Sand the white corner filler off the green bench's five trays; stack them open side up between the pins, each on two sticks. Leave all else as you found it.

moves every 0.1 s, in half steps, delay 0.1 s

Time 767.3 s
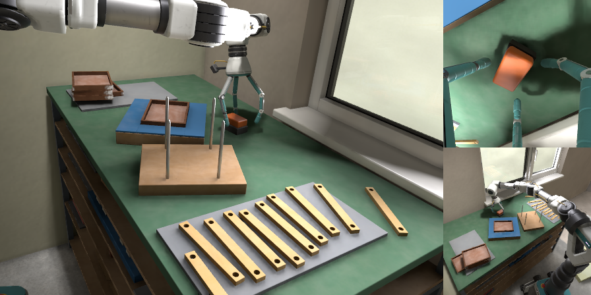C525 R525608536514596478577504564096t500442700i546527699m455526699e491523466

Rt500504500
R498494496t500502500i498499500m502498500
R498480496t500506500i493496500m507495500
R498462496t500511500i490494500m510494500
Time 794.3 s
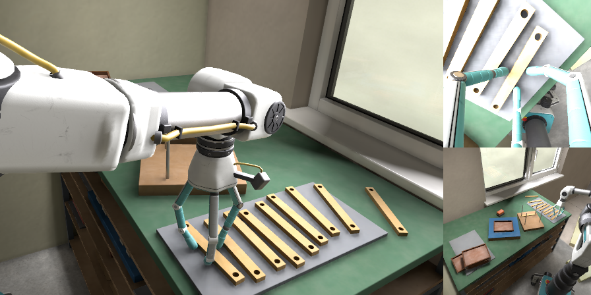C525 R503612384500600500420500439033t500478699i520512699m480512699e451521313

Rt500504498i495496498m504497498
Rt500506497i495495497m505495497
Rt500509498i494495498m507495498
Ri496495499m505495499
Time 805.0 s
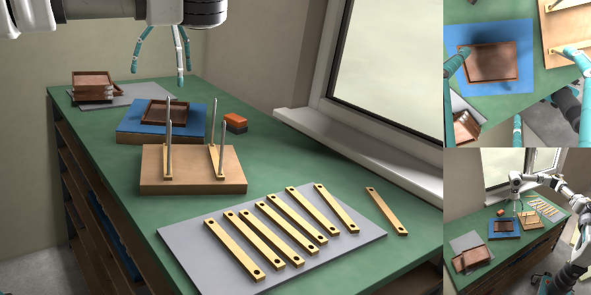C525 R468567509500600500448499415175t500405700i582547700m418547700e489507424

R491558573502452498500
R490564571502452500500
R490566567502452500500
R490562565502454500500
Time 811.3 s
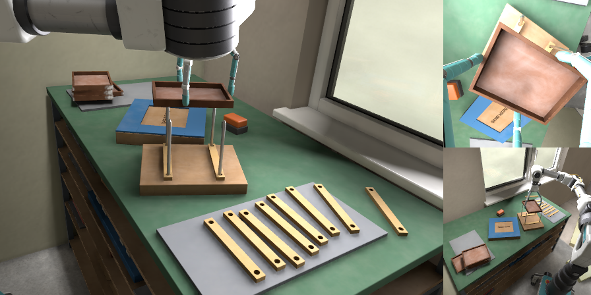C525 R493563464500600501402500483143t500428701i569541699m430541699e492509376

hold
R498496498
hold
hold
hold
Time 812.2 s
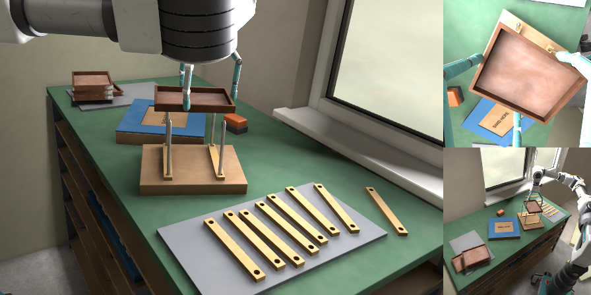C525 R495566462500600500401500485143t500428700i570541699m430541699e492510375

R500560500
R498574500
R498586500
R498594500
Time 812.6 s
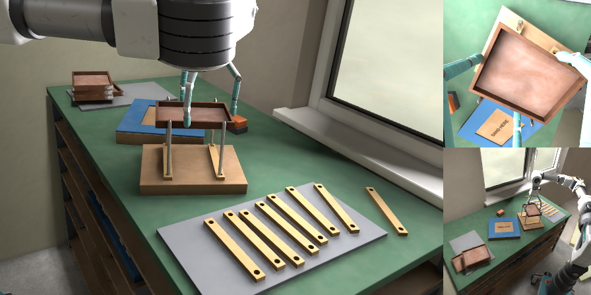C525 R495577462501600500401501485143t500428700i570541699m430541699e492512374

R498598498
R496596498e500514498
R496586498
R496572500
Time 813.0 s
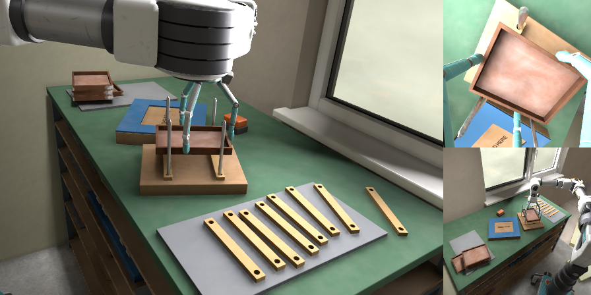C525 R495593462501600500401501485143t500428700i570541699m430541699e492515373

R498552500
R498536500
R498520498
hold
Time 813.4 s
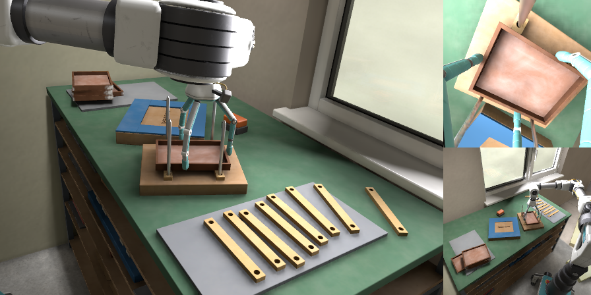C525 R495603462501600500401501485143t500428700i570541699m430541699e492517374

hold
hold
R498496500
hold
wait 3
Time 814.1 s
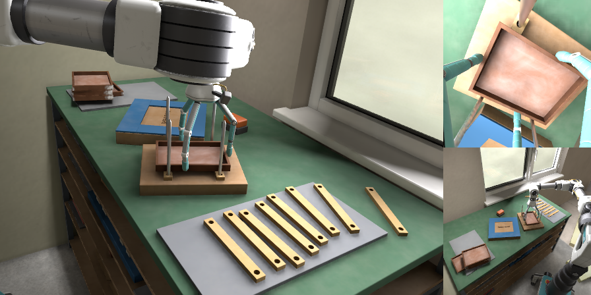C525 R495603462501600500401501485144t500428700i570541699m430541699e492517374

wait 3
Rt500503500i482495502m519495502
Rt500501500i495499501m505499501
Rt500499500i501500500m499500500
Rt500498500i501501500m499501500
Rt500498500i501501500m499501500
Rt500497500i501501500m499501500
Rt500491500i505503500m495503500
Rt500488500i506504501m494503501
Ri504502501m497502501
Ri499499500m501499500
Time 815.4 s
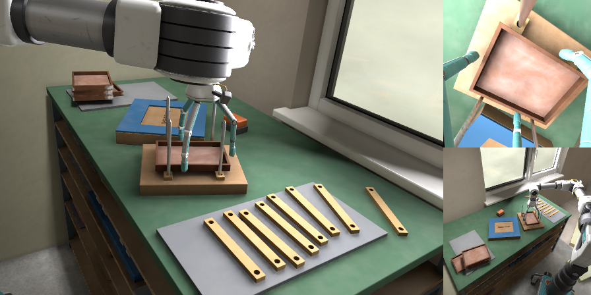C525 R495603462501600500401501485161t500417700i577545699m423545699e492517374

hold
Rm501499500
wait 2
R496480498t500496499i503502500m497502500
R496458496t500492499i506503500m494503500
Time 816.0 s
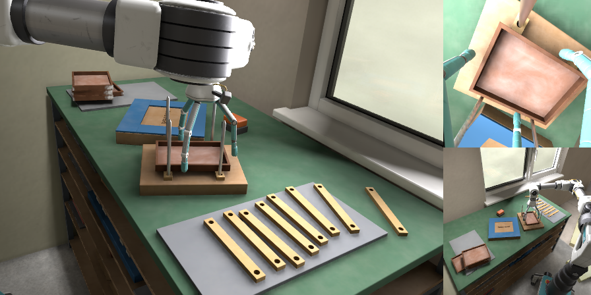C525 R495603462501600500401501485162t500413700i576544699m424544700e492517374

R496422496t500493500m495503500
R498392498
R496368500
R496358502
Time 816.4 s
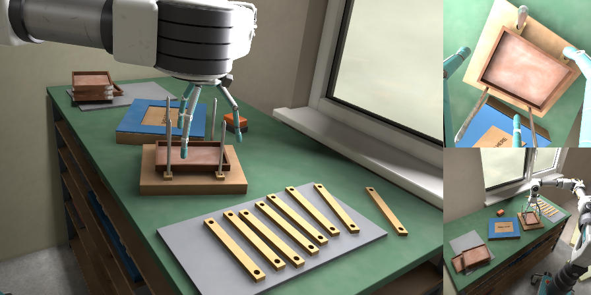C525 R495590462501600500401501485175t500405700i582547699m418547699e492515373

R491360517498494500500
R487372539498486500500
R483410576498472500500e512470585
R477448606500460500500
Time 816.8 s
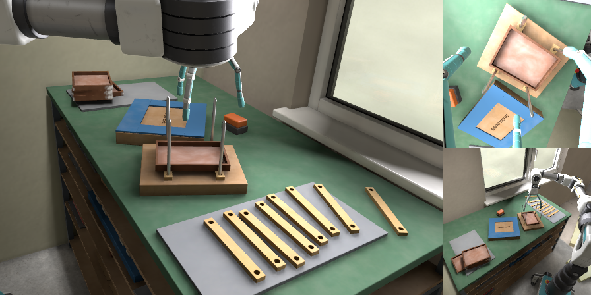C525 R495568466501600500402501481175t500405700i582547699m418547699e492511376

R475478625500452500500
R472492631500450498500
R472496633500450498500
R472498633502450498500
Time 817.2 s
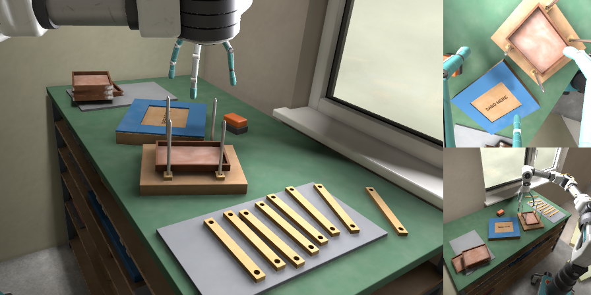C525 R491564486500600500410500456175t500405700i582547699m418547699e494507396

R473504627502450500500
R475516619502450500500
R479540600502450500500e478508590
R481566582502450500500
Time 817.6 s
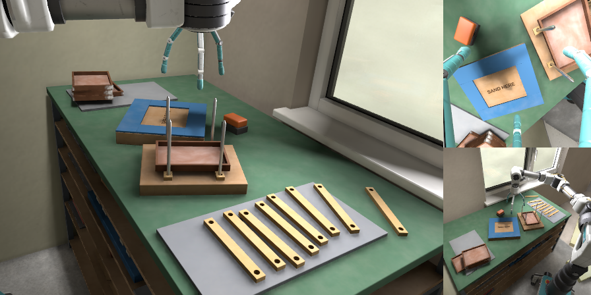C525 R487566507500600500427500432175t500405700i582547699m418547699e491507417

R487588559502452498500
R490596543502454498500
R493586529502462498500
R494566519502472500500
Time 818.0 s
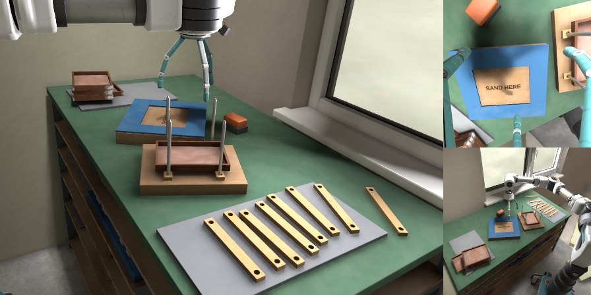C525 R485580517500600500448500415175t500405700i582547699m418547699e488511427

R495538510
R496518502
hold
hold
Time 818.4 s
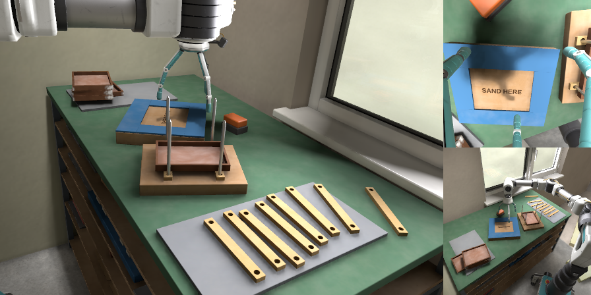C525 R485587519500600500456500410175t500405700i582547699m418547699e487514429

hold
hold
B500500507
B501499518
B501498531
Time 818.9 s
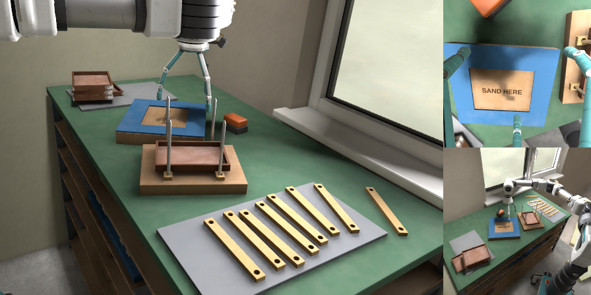C525 R484587520500600501456501410175t500405700i582547699m418547699e487515430

B501498543
B502498554
B503497563
B503497570
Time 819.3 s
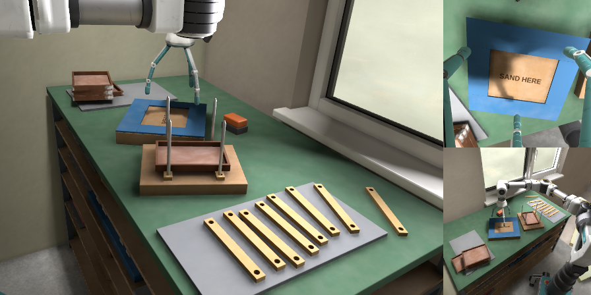C525 R471587535500600501467501405175t500405700i582547699m418547699e485515447

B502497575
B503497577
B503496577
B503496575
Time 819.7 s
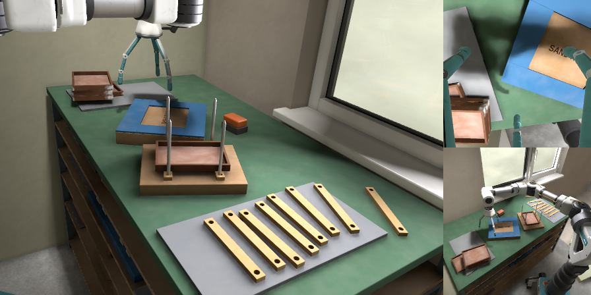C525 R443587559500600500489500401175t500405700i582547699m418547699e475515476

B502497570
B502497563
B502498554
B502498543
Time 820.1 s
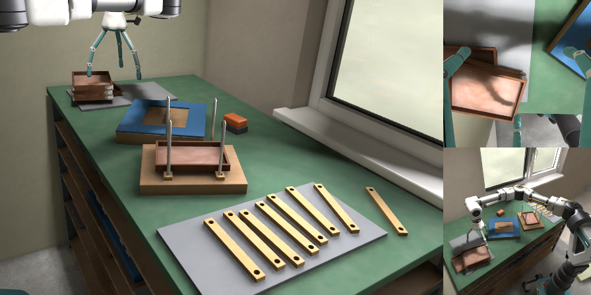C525 R412587576500600500510500400175t500405700i582547699m418547699e461515501

B501499531
B500499518
hold
hold
